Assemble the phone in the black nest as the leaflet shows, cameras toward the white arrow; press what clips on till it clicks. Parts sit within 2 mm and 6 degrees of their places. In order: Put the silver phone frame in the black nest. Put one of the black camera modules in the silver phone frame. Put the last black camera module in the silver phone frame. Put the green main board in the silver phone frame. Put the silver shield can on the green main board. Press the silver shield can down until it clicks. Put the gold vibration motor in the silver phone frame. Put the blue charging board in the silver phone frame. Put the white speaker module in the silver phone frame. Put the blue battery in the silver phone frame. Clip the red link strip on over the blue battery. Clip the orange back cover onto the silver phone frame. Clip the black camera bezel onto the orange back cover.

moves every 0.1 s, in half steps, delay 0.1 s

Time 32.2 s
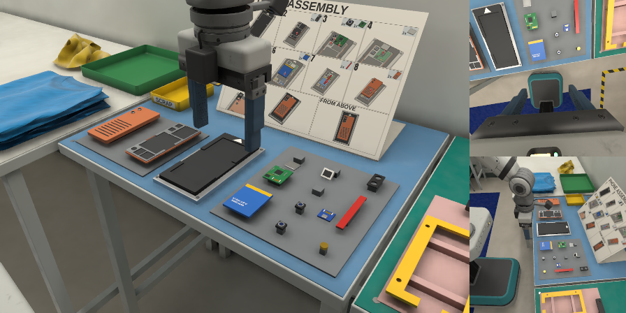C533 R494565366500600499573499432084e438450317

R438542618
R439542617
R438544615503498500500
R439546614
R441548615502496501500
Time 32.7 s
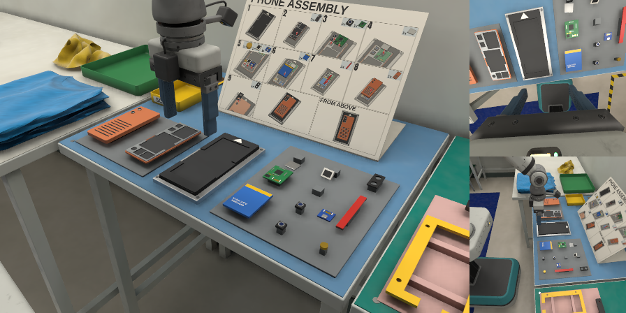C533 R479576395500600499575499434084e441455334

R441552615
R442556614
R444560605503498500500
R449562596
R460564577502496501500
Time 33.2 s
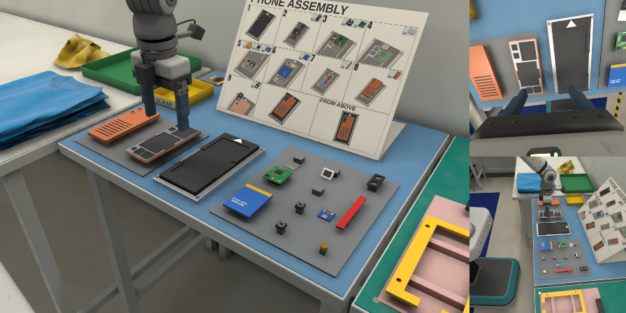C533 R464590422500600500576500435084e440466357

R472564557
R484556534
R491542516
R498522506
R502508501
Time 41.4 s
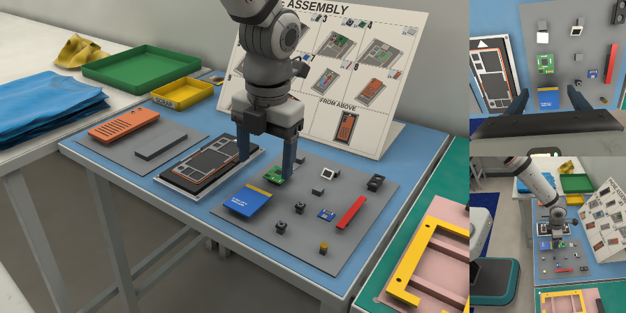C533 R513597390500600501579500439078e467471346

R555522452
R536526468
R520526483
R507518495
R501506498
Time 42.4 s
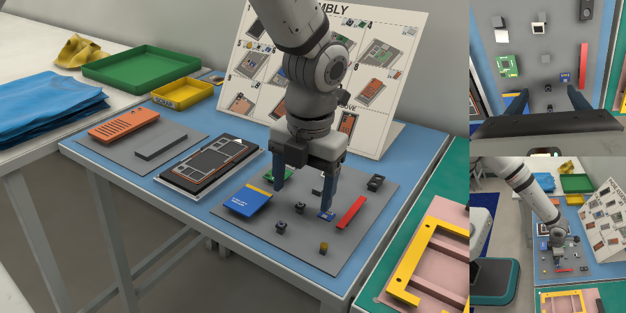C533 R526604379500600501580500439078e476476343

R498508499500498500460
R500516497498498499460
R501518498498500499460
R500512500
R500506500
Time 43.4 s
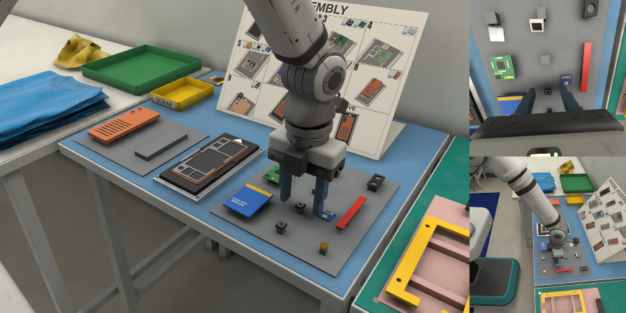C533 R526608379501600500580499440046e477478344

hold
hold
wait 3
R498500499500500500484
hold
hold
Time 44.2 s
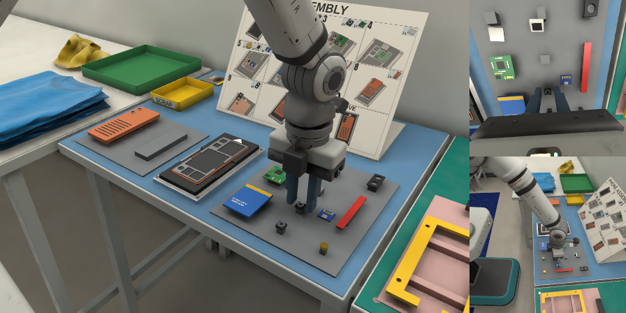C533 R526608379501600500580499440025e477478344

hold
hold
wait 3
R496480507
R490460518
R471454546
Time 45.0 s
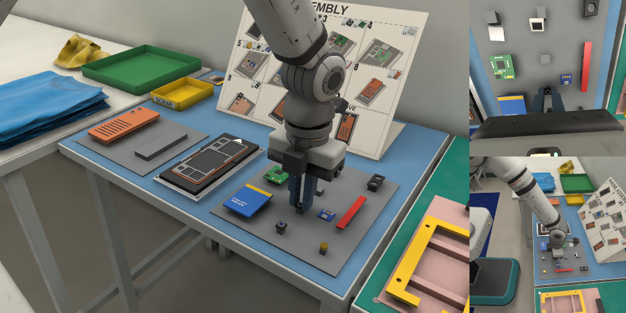C533 R526607380500600500580500440013e477477344

R451464572
R436474598
R429482607
R425492612
R425498615
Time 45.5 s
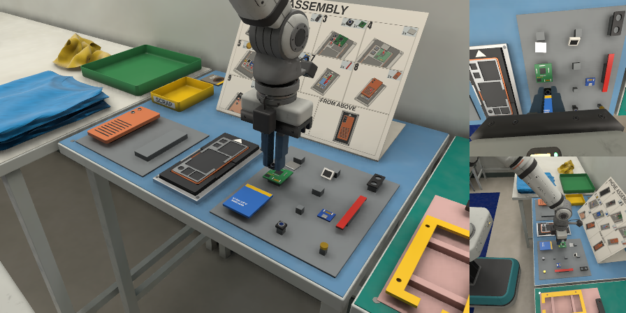C533 R514598398501600500580499440013e467474351

R428504612502502501500
R431510604
R441516589
R453522573500500500500
R470526548
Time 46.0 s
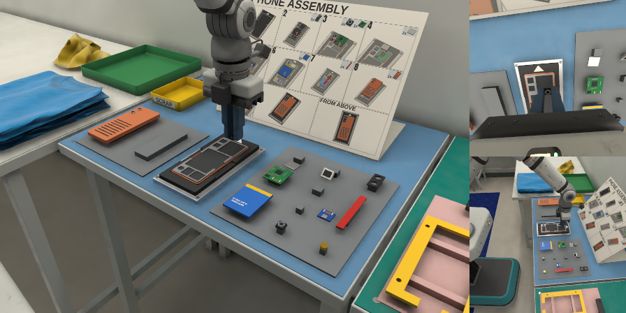C533 R496600425500600500579499439013e458481365

R482528527
R494518510
hold
R500500500
hold
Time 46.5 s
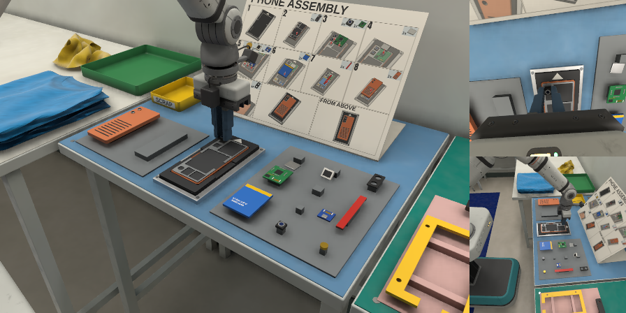C533 R492605432500600500579499439013e457485371

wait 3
R500504500
R500506500
R500508500
R500506500
R500508500
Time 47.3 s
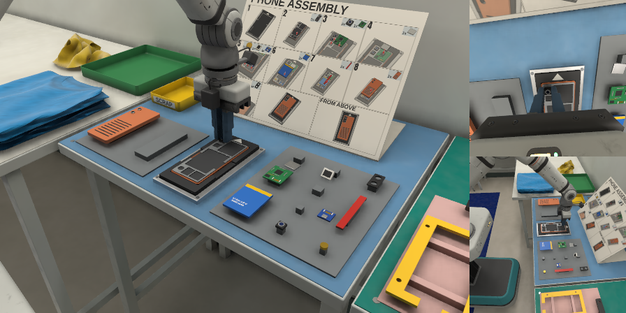C533 R492606432500600500579499439013e457486371

R500508500
hold
hold
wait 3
R498502499500500500514
R498500499500500500507
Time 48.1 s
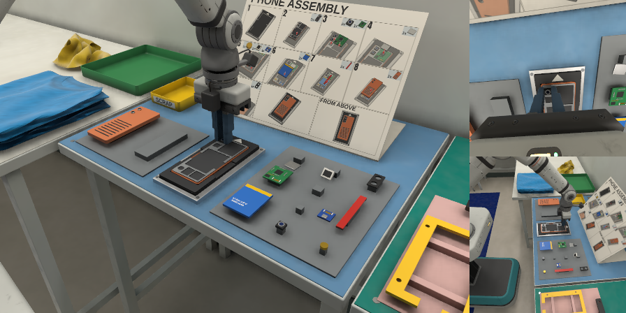C533 R492607432501600500579500439013e458487372

hold
hold
hold
hold
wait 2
R502482494500500500506
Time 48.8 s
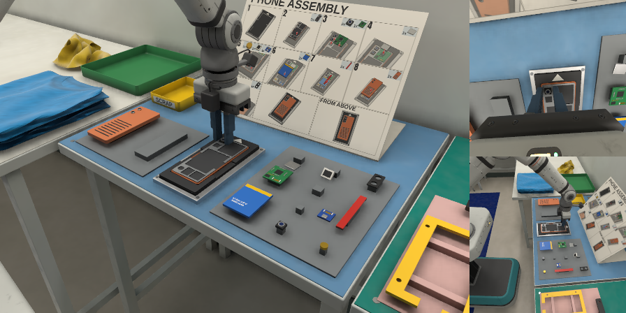C533 R492607432501600500579500439020e458486371

R506464484
R517456456
R529464427
R539476402
R543482389
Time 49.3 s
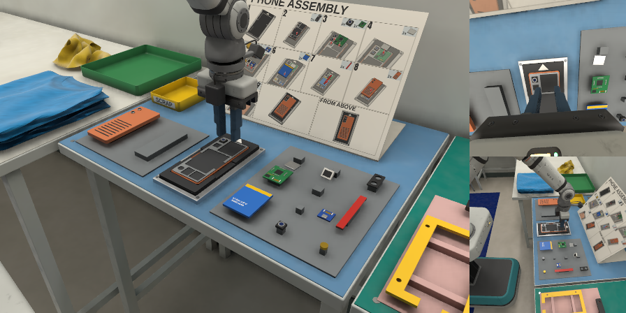C533 R496599422501600500579500439026e458480365

R544488382
R545492380
R546500379
R546504382
R544508388
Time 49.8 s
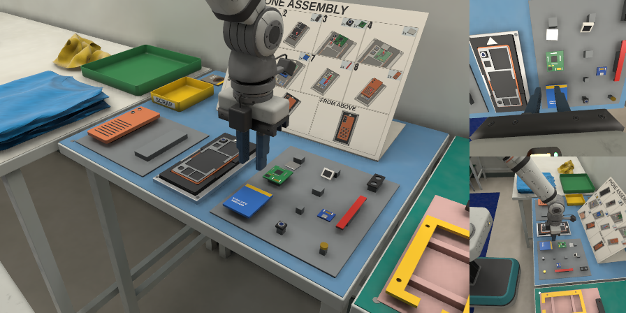C533 R507597392501600500579500439026e463470349

R541512398499498502500
R533516412
R527520428
R519524453
R509526474
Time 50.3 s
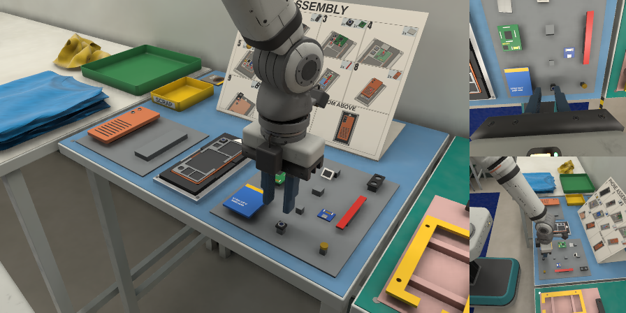C533 R516601369500600500580500440026e469468338

R503518490
hold
hold
hold
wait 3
R500508500
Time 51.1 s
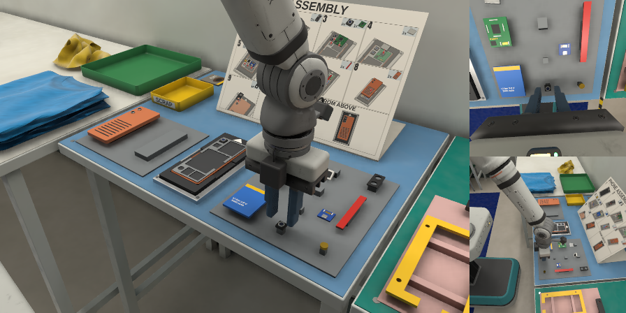C533 R517604367500600500580500440026e472470337

R500516500
R500516500
R500510500
R500506500
R500506500
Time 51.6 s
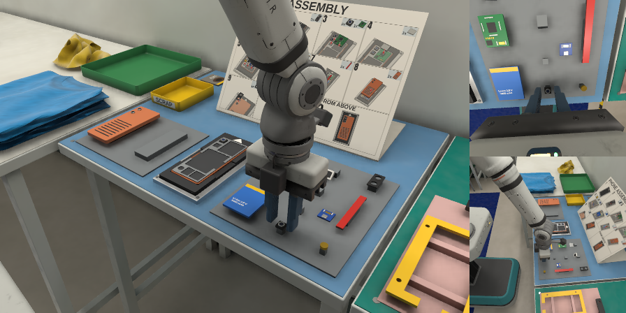C533 R517607367500600500580500440026e473471338

hold
hold
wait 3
R500500500500500500483
hold
hold
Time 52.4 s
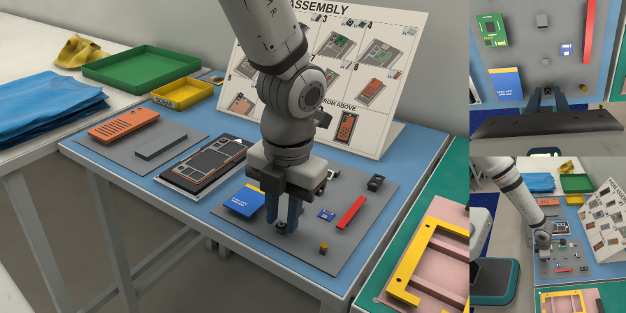C533 R517608367500600500580500440024e474472339

hold
hold
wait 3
R496478507
R489460522
R474454554
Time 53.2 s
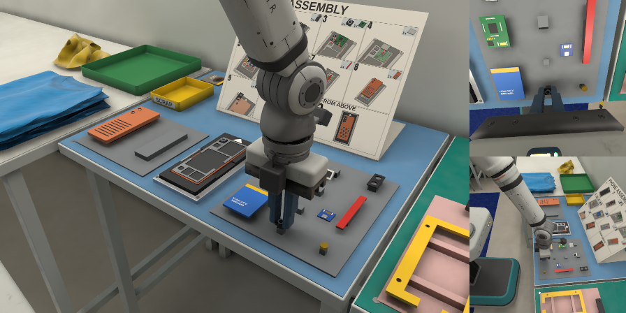C533 R516605368500600500580500440013e473471338

R459464584
R449476612500502500500
R443484625
R440492628
R442498629
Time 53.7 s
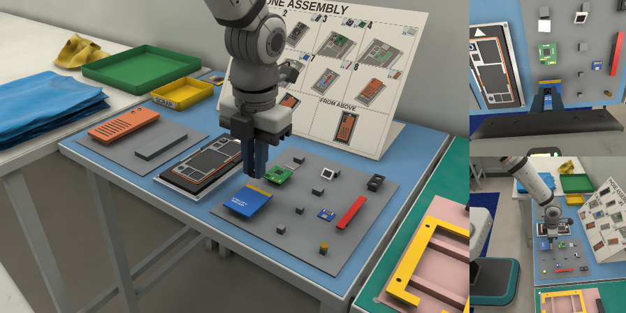C533 R505598393501600499579499439013e463470347

R441504626
R444510620
R451516603
R461522585
R474526557
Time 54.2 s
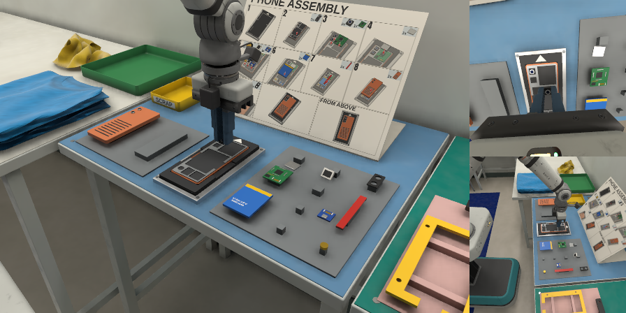C533 R492600422500600499579499439013e457477363

R485528532
R494520513
hold
hold
hold
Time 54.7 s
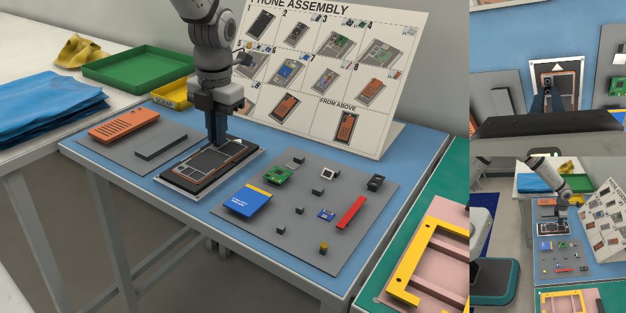C533 R489605428500600500579500439013e456483369

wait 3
R501502498
R501506498
R501508498
R498508499
R498508499
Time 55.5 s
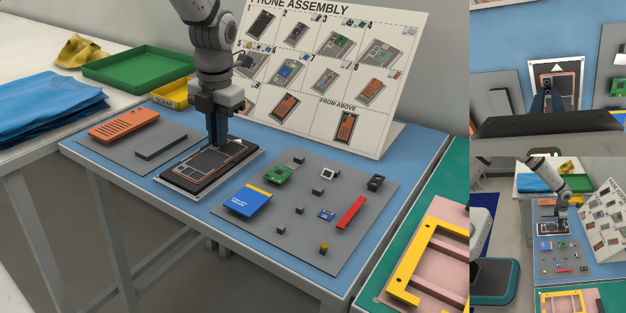C533 R489606428500600500579500439013e456483369

R500508500
R500506500
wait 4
R500502500500500500514
R500500500500500500507
hold
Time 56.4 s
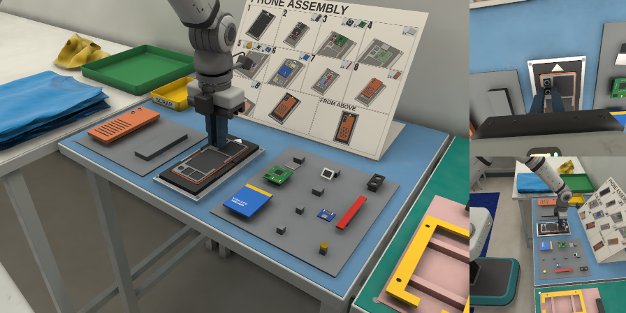C533 R489607428500600500579500439014e456484370

hold
hold
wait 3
R501484498500508500538
R505468494500520500500
R517462483500538500500
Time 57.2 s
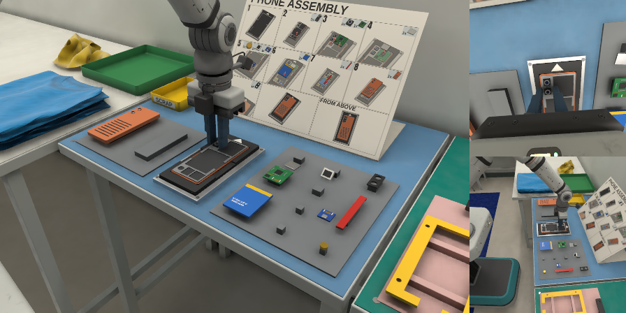C533 R489606428500600500578500438020e456483369

R531470474500554500500
R544478464499566502500
R552484455499572502500
R557490449498574499500
R558494447498576499500
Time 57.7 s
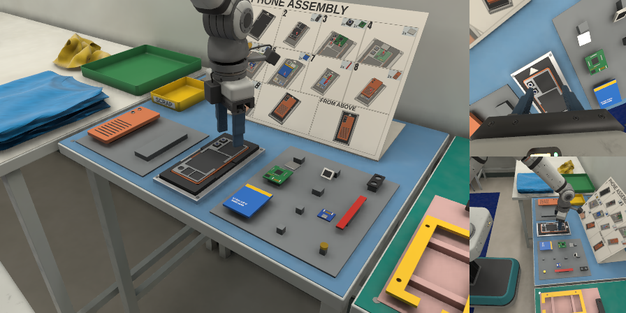C533 R497599421499600500541500409058e459479363

R557498449500576500500
R557502449500576500500
R555508452498572499500
R551512457498568499500
R540516466498560499500
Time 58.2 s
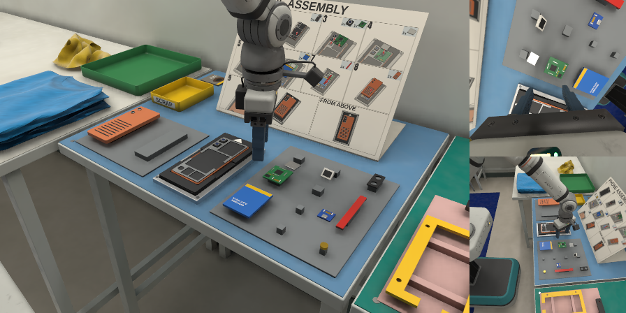C533 R512599408499600500477500403058e466478356

R531518474500552500500
R517520486500538500500
R509518492501524498500
R503512497500512497500
hold
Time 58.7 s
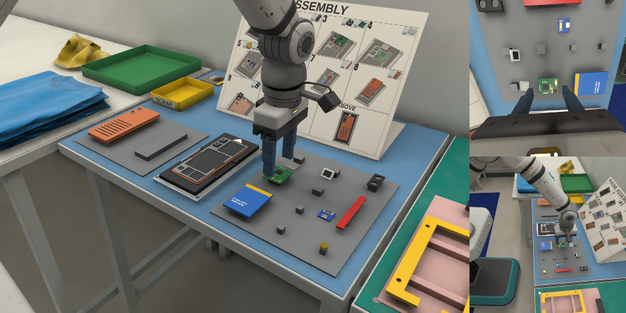C533 R519603402500600500440500420058e471480355

R499500502500500500500
hold
hold
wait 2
R501510498
R501518498
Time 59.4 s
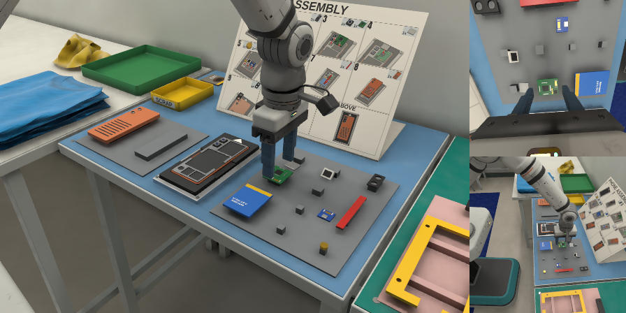C533 R518604402500600500439500421058e471480355

R501520498502500501500
R500512500
R498508499
hold
R500504500
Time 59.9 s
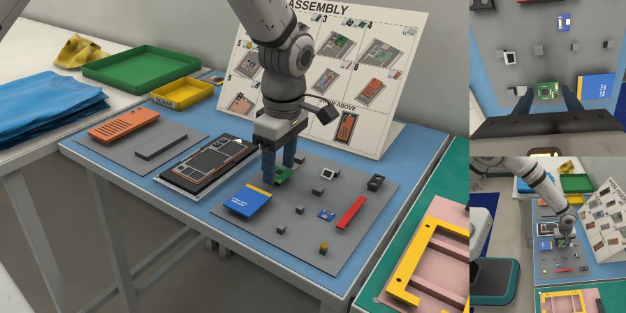C533 R519608402500600501439501421058e473482356

hold
R500500500
hold
hold
R500500500500500500483
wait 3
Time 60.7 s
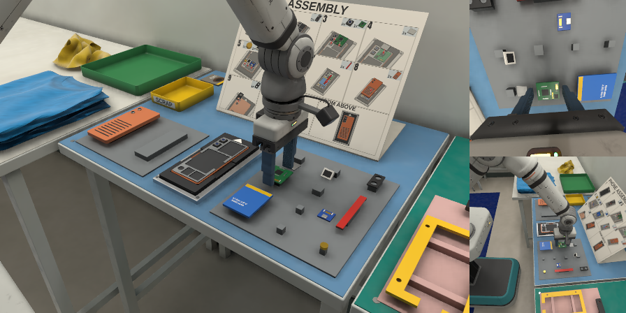C533 R519608402500600501439501421057e473483356

hold
hold
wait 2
R495480503
R487462512
R466458534
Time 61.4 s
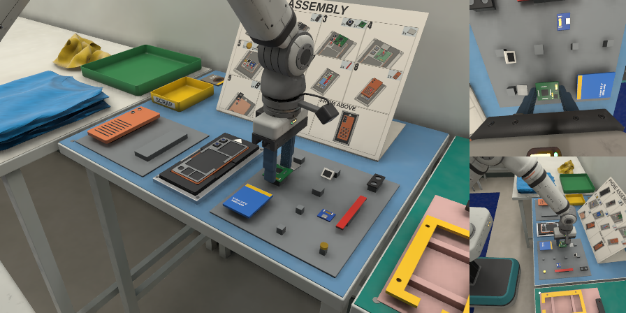C533 R518606403500600501439501421045e473482356

R446468554
R429484571499502502500
R423494574
R430506566
R445512555
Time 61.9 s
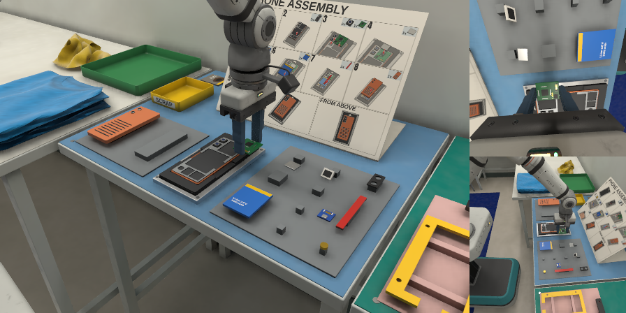C533 R503601418499600500438500421045e463480361

R463520537
R477524520
R491518508
hold
R500500500
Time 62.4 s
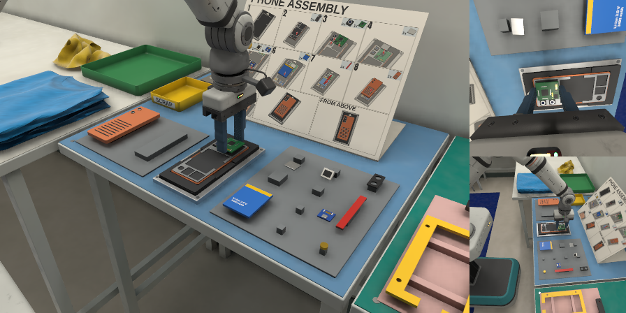C533 R496605424499600501438500421045e460483367

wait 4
R501502498
R503506500
R501508498
R500508500502502501500
hold
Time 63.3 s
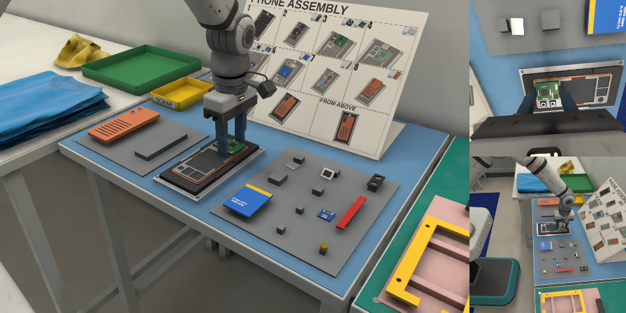C533 R496606424499600501438500421045e460484367

R500502500500500500500
hold
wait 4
R500500500500500500514
R500500500500500500507
hold
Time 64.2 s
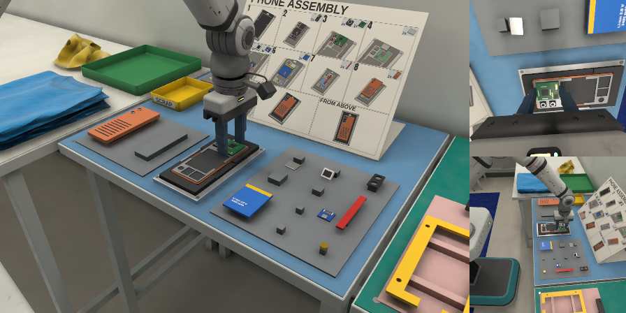C533 R496607424499600501438500422045e461484367

hold
hold
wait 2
R503486500500494500500
R507472498500484500500
R518466494500466500500
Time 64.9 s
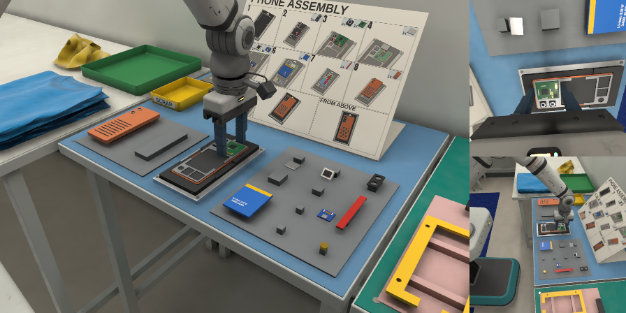C533 R496606424499600501439500421052e460483367

R529474488500450500500
R544480485500438500500
R554486480500432500500
R559490480500428500500
R562496480500426500500
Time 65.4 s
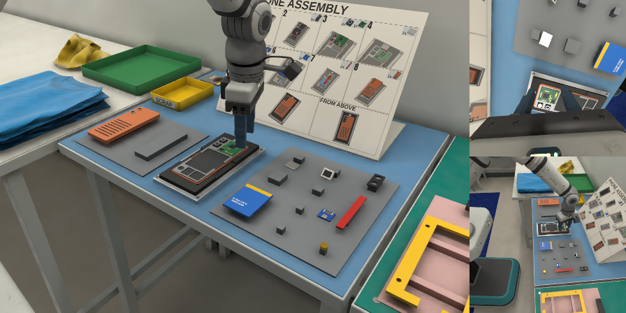C533 R506599421499600500484500401052e465482363

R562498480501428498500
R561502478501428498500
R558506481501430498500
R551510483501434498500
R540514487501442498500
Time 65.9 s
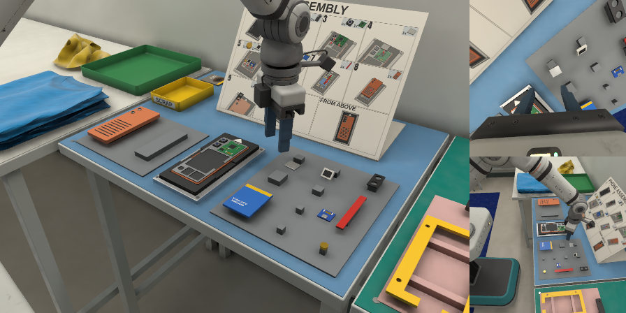C533 R520600416499600500540501408052e471485361

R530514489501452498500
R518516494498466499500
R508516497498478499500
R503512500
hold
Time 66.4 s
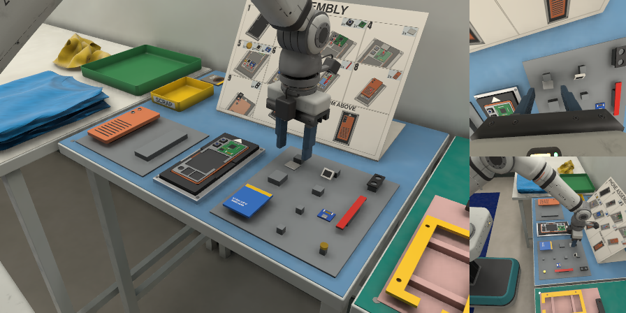C533 R527604414500600500571500429052e475489361

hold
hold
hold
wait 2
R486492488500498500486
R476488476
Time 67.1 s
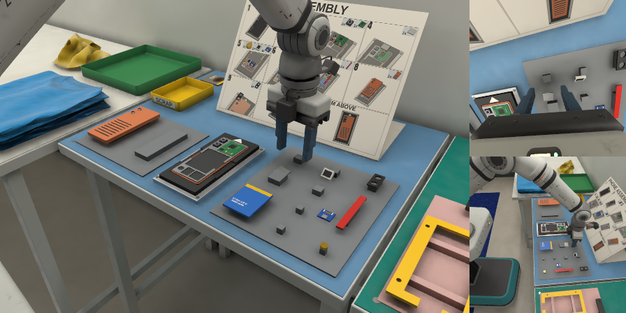C533 R527604414500600500571500430052e476489361

R473494474
R477506480
R488510490
hold
hold
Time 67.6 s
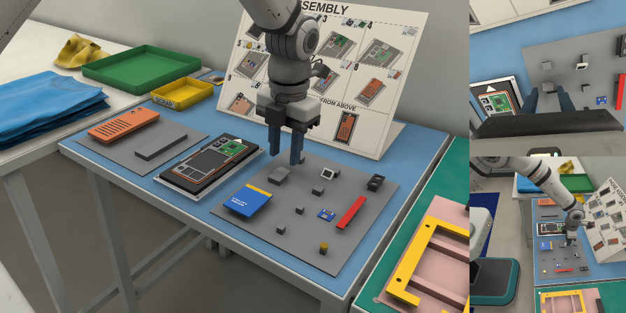C533 R522604410500600500572500431038e473485359

hold
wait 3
R500514500
R500526500
R500530500
R500524500
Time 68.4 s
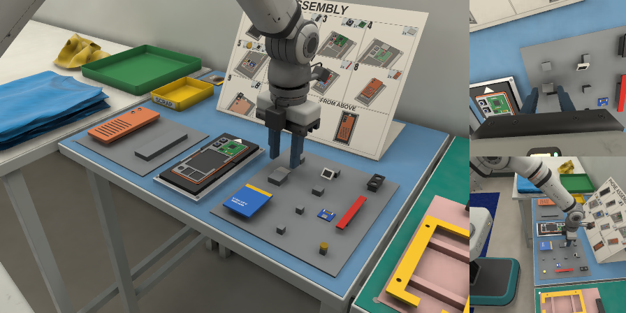C533 R522606410500600500572500431038e474486359

R500516500
R500512500
R500508500
hold
R500502500
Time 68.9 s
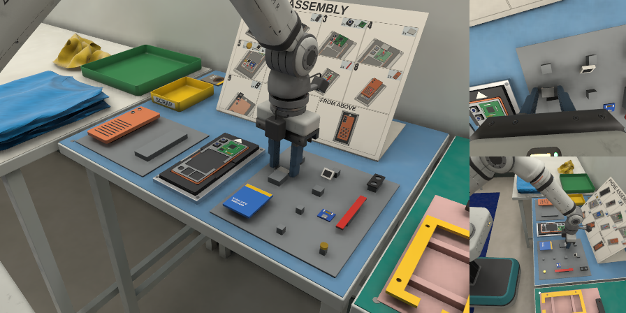C533 R522611410500600500572500431038e475489361

hold
hold
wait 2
R498498499500500500483
hold
hold
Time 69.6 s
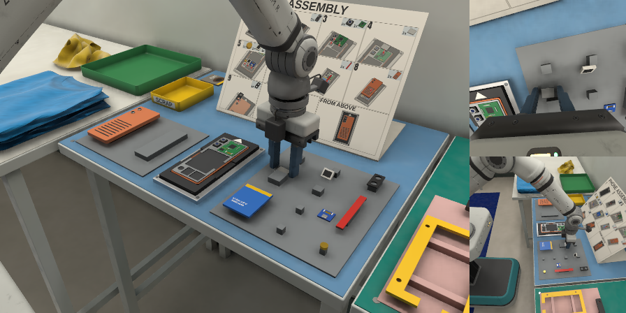C533 R522611410500600500572500431032e475489361

R500500500
hold
hold
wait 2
R502476501
R506454508500498500500
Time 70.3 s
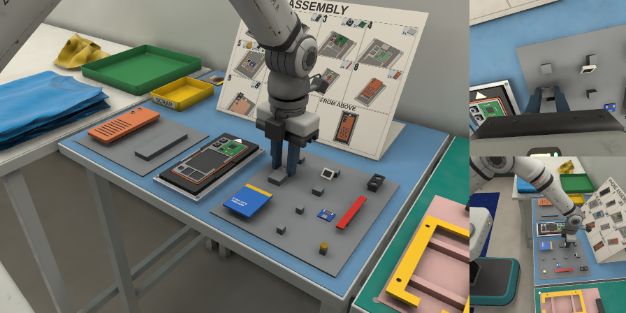C533 R522611410500600500572500431025e475489361

R527454526500490500500
R546476545499484502500
R549502545499484502500
R534514532500490500500
R515512513501494498500
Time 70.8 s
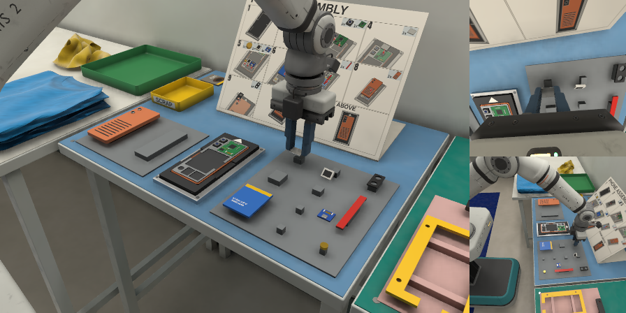C533 R530605417499600499578500438025e477492362

hold
hold
hold
hold
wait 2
R497502500
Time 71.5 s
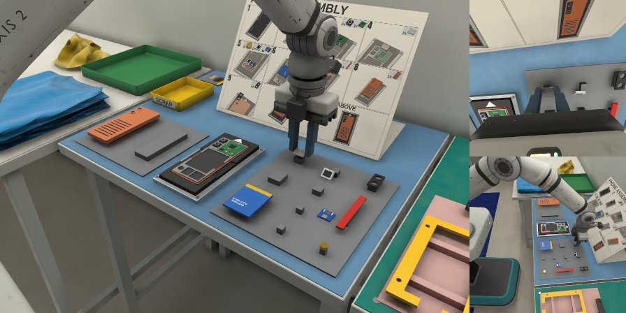C533 R531606418500600500579500439025e478495363

R497506500500502500500
R500510500
R500510500
R500508500
hold
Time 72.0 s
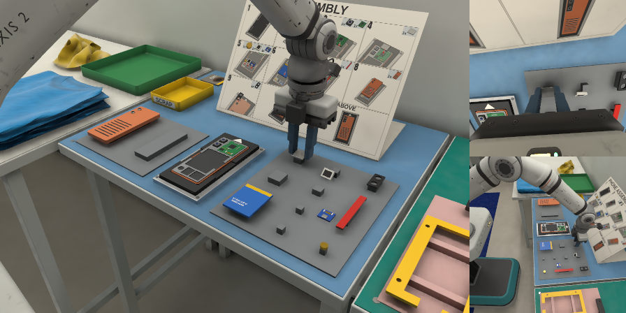C533 R531608419500600500579500438025e478496364

R500502500
hold
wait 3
R500500500500500500514
R500500500500500500509
hold
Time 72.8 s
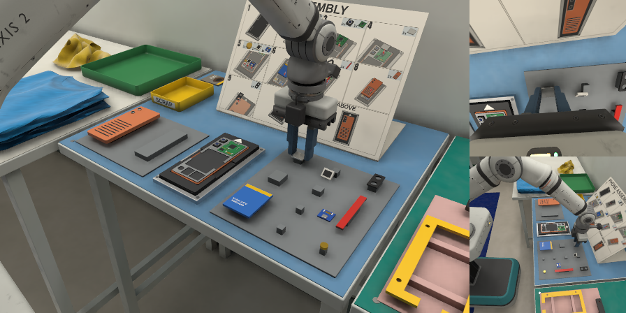C533 R531608419500600500579500438031e478496364

hold
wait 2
R498484499500506500500
R498472499500514500500
R500472500500534500500
R500486500500552500500
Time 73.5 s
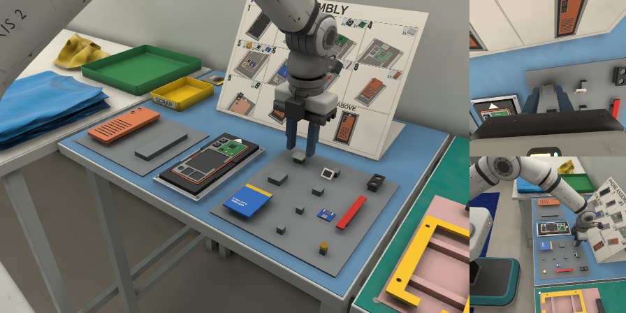C533 R531604418500600500572500430034e478494363

R501494498500566500500
R500496497500574500500
R498496499500576500500
R498498499500576500500
R498498499500576500500
